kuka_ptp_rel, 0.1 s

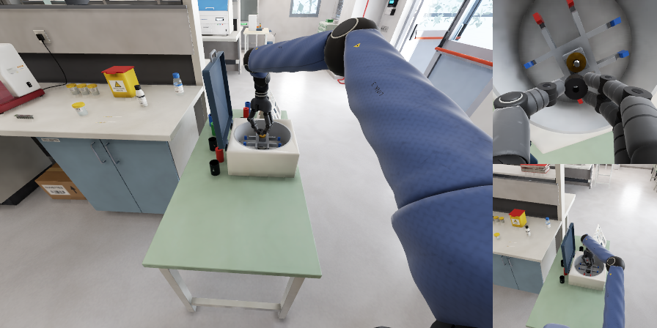R joints 107 16 -132 52 -70 35 -101, 1025 -266 203, -1 -1 -100, -68 -73 2, 25, tips 0 -25 176, 15 22 178, -15 22 178. Torso joints 633. Base. Head -11 40. Camera 142 -21 738, 75 -14 -65, -19 -98 0

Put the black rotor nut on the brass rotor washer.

PTP_REL {A1 -0.08, A2 -0.15, A3 -0.16, A4 -0.42, A5 -0.02, A6 0.22, A7 -0.24}
GRIP(10.1)
